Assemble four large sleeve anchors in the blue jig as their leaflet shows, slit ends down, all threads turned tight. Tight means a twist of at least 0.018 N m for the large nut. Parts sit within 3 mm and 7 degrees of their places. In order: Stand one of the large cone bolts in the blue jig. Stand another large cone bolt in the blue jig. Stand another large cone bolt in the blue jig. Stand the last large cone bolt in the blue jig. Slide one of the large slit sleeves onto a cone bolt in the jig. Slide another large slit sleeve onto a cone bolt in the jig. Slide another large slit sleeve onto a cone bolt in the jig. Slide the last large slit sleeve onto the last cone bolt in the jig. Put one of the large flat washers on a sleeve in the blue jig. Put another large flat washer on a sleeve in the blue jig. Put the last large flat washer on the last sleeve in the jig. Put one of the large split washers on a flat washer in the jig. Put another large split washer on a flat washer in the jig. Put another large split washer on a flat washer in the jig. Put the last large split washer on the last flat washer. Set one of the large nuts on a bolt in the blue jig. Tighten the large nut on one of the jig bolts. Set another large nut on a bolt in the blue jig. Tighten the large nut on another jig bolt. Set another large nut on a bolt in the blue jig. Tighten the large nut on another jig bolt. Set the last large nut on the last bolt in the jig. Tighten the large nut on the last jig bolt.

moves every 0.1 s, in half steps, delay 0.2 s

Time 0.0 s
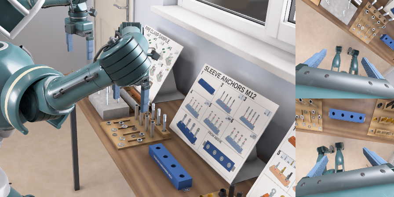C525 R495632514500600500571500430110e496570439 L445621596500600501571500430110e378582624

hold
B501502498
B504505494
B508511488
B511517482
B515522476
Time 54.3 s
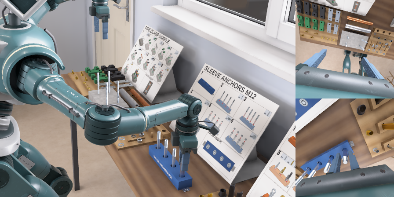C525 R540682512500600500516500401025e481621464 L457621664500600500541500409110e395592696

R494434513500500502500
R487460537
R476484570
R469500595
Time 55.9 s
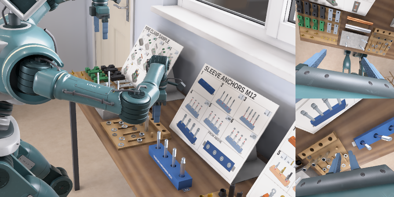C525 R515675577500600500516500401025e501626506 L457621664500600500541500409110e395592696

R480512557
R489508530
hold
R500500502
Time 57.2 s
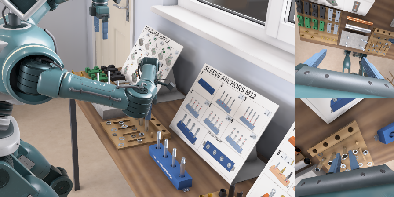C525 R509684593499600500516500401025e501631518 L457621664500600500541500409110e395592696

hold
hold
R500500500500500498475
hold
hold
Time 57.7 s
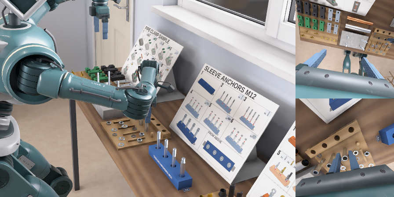C525 R509686593500600500516500401025e501631518 L457621664500600500541500409110e395592696

hold
hold
hold
hold
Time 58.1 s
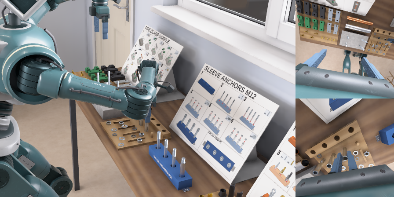C525 R509686593500600500516500401015e501631518 L457621664500600500541500409110e395592696

hold
R500492500
R500478500
R500452500
R500424500
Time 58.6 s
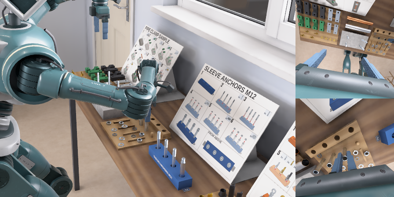C525 R509684593500600500516500401015e501630518 L457621664500600500541500409110e395592696

R505410483500500502500
R517416452
R528436422
R533458404
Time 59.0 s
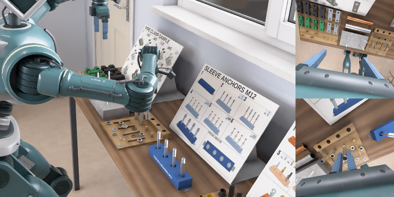C525 R511667589500600500516500401015e502623514 L457621664500600500541500409110e395592696

R537472395
R539482391
R540488389
R538494389
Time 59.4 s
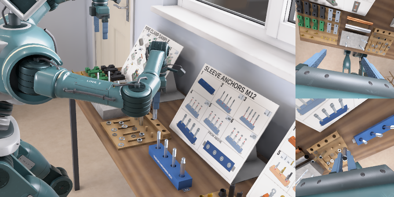C525 R519660568500600500516500401015e500619496 L457621664500600500541500409110e395592696

R539496391
R538498389
R537502391
R535504396
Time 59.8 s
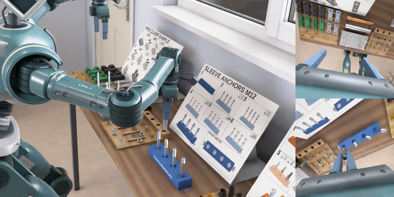C525 R527659545500600500516500401015e493618479 L457621664500600500541500409110e395592696

R531502415500500500500
R522502443
R512502467
hold
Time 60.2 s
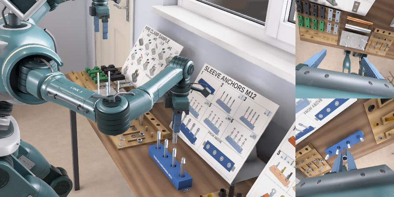C525 R534660527500600500516500401015e486618470 L457621664500600500541500409110e395592696

hold
hold
hold
hold
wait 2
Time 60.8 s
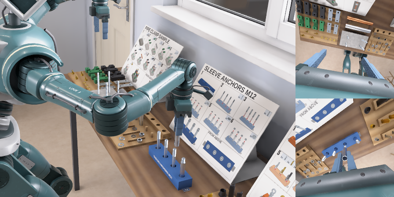C525 R534660526500600500516500401015e486618469 L457621664500600500541500409110e395592696

R495506497
R491512496
R491514498
R496510499
R500508500
R500510500
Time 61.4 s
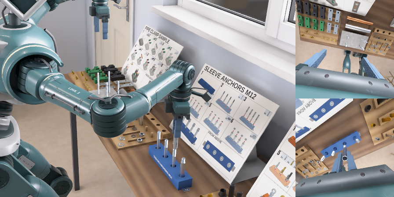C525 R533662525500600500516500401015e485618468 L457621664500600500541500409110e395592696

hold
hold
hold
R502512500
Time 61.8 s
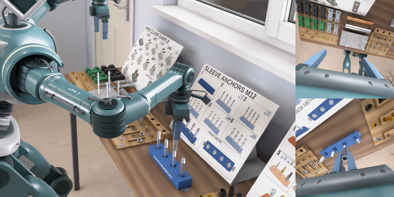C525 R533664525500600500516500401015e485618468 L457621664500600500541500409110e395592696

R502526500
R502546500
R502560500
R500568500
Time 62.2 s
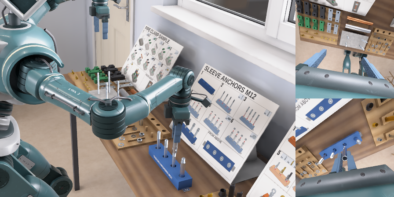C525 R533669525500600500516500401015e485620468 L457621664500600500541500409110e395592696

R500566500
R500550500500500498500
R500532500
R500516498
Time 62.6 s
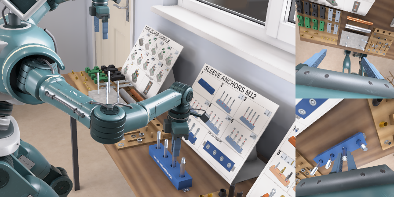C525 R533682526500600500516500401015e484623468 L457621664500600500541500409110e395592696

hold
hold
R502502498498500500510
hold
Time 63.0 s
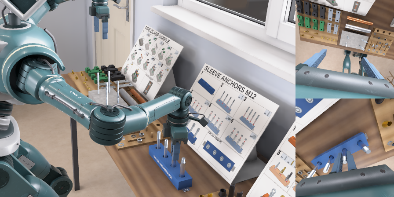C525 R533683526500600501516501401015e484624468 L457621664500600500541500409110e395592696

hold
hold
R500492502
R500478502
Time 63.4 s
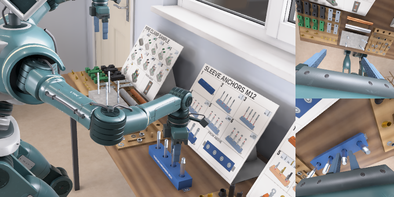C525 R533684525500600500516500401025e484624468 L457621664500600500541500409110e395592696

R500456502
R500430500e502476498
R497426505e502474498
R495436515
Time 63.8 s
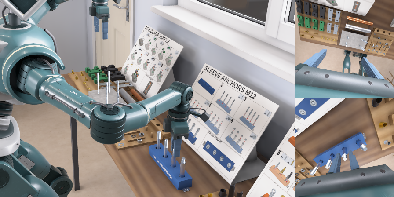C525 R534675525500600500516500401025e484621468 L457621664500600500541500409110e395592696

R485462539500500502500
R476484570
R468500591
R464508602
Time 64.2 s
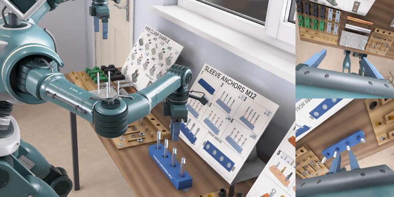C525 R531666533500600500516500401025e487619471 L457621664500600500541500409110e395592696

R463512607
R463516607
R463518605
R465518604
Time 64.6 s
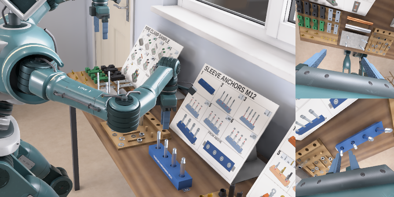C525 R523668555500600500516500401025e495622485 L457621664500600500541500409110e395592696

R465518604
R464520602500500500500
R464520602e517508588
R464520602e511508594
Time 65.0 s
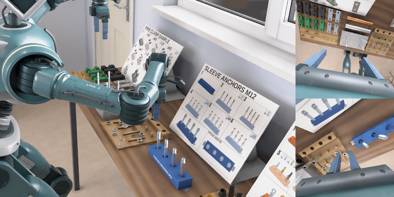C525 R514672576500600500516500401025e501626502 L457621664500600500541500409110e395592696

R464520602e505510595
R467522596e500508587
R472516578e496508576
R480510555e495504550
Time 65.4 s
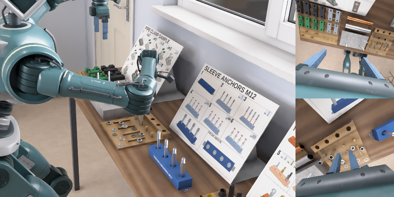C525 R507676597499600500516500401025e502627522 L457621664500600500541500409110e395592696

R489506528e497502525
R496504513e498502511
hold
R500500500
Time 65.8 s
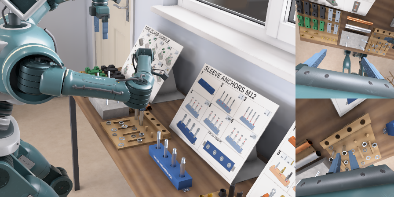C525 R504678605500600500516500401025e501628529 L457621664500600500541500409110e395592696

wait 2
R502514500
R500528500
R500538498
R498534500
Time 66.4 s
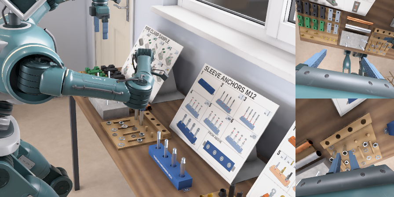C525 R504680605500600500516500401025e501630529 L457621664500600500541500409110e395592696

R500522498
R500508500500500498500
hold
hold
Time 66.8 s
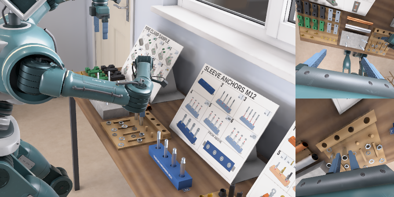C525 R504685605500600500516500401025e500632529 L457621664500600500541500409110e395592696

R500498500500500500476
hold
hold
hold
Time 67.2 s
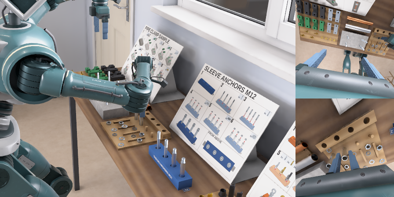C525 R504685605500600500516500401018e500631529 L457621664500600500541500409110e395592696

R500498500
R500486500
R500470502
R500446502
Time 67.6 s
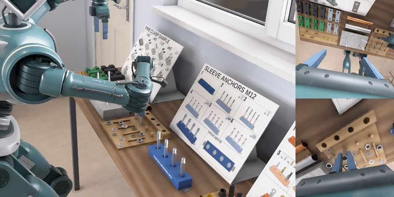C525 R503685605500600500516500401015e500631529 L457621664500600500541500409110e395592696

R501428496
R510428468
R521440437500500502500
R531454413
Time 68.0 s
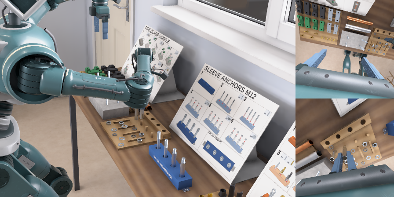C525 R504673604501600500516500401015e502625527 L457621664500600500541500409110e395592696

R535464402
R535472396
R537476393
R539480391
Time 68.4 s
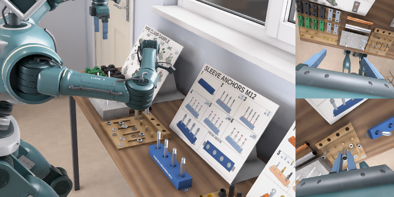C525 R511664586500600500516500401015e502621509 L457621664500600500541500409110e395592696

R537482391
R537486391500500500500
R537488393
R535494396
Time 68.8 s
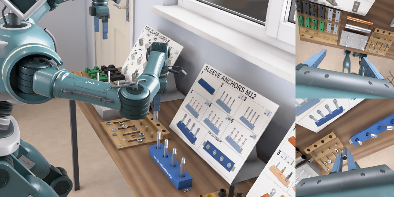C525 R519660563500600500516500401015e497619489 L457621664500600500541500409110e394592696

R531498407
R524506430
R515508459
R507506482
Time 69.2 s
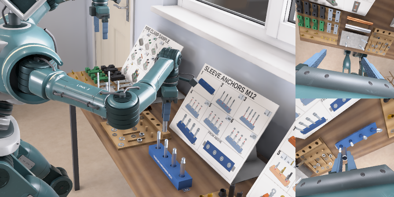C525 R526659543500600500516500401015e491618476 L457621664500600500541500409110e395592696

R503502493
hold
hold
hold
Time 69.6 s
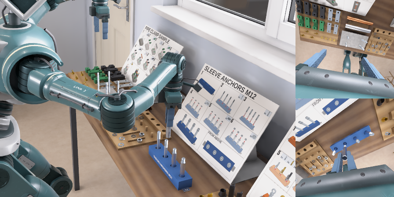C525 R528660539500600500516500401015e490618475 L457621664500600500541500409110e395592696

R500500502
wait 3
R496506499
R491512498
R493512497
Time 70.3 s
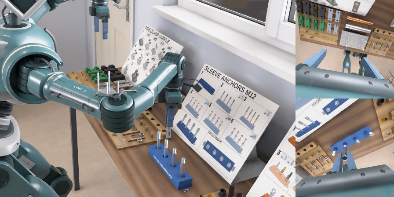C525 R528660539500600500516500401015e490618475 L457621664500600500541500409110e395592696

R496510501
R500510500
R500510500
R500506500
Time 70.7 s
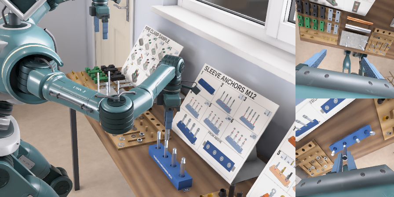C525 R527663539500600500516500401015e489619474 L457621664500600500541500409110e395592696

hold
hold
R500512500
R500526500
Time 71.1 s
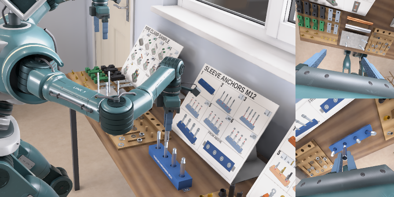C525 R527664539500600500516500401015e489619474 L457621664500600500541500409110e395592696

R500548500
R500562500
R500568500
R500564500
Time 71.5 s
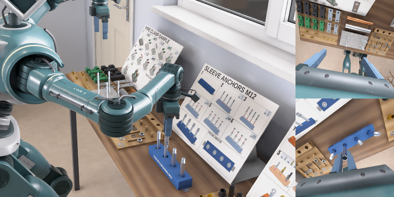C525 R526673539500600500516500401015e489622474 L457621664500600500541500409110e395592696

R500550500
R500532500
R500514500
hold
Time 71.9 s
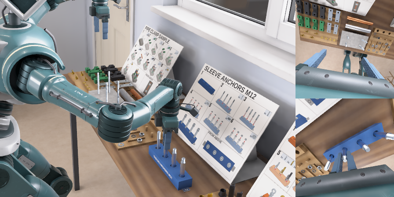C525 R526683539500600500516500401015e488626474 L457621664500600500541500409110e395592696

hold
R500504500500500500510
hold
hold
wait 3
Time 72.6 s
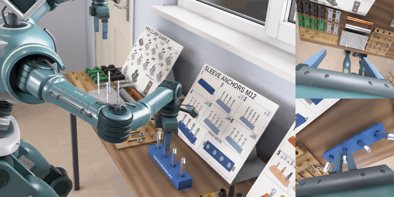C525 R526683539500600500516500401016e488626474 L457621664500600500541500409110e395592696

R500496500
R500486500
R500470500
R500446500
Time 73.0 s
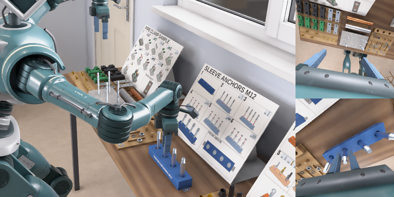C525 R526683539500600500516500401025e488626474 L457621664500600500541500409110e395592696

R498428502
R496434511
R491452526
R482476554
